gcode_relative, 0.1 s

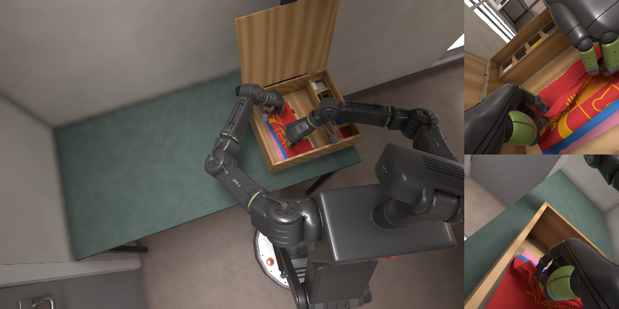R 383 70 71, 1 -1 -100, -24 97 -1, 0, tips 18 51 119, 21 63 124, 5 43 123, -12 51 122, -28 53 109. L 534 128 65, -1 0 -100, -21 98 0, 0, tips 19 -51 120, 29 -57 126, 5 -46 123, -12 -47 122, -27 -49 110. Base. Camera -19 339 1194, 32 -1 -95, -12 -99 -3

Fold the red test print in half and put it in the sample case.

T1 G91 G1 X-1.1 Y4.4 Z3.9
T2 G91 G1 X-0.1 Y4.8 Z2.2 A0.5 B0.1 C0.0 S0.1
